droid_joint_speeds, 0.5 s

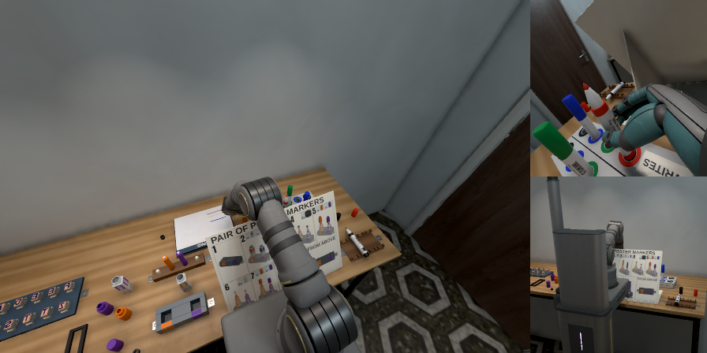R joints -4 64 6 82 120 -96 52, 454 -136 101, 27 -91 -33, -96 -28 -1, 15, tips 12 23 104, 20 50 106, 6 51 105. Torso joints 586. Base. Camera 16 128 762, 67 -27 -69, -38 -93 0

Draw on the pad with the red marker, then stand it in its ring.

[-0.01, 0.17, -0.01, -0.12, -0.01, 0.03, 0.04, 1.00, 0.000, 0.000, 0.000, 0.000, 0.000, 0.000, 0.000, 0.000, 0.000, 0.000, 0.000, 0.000, 0.000]
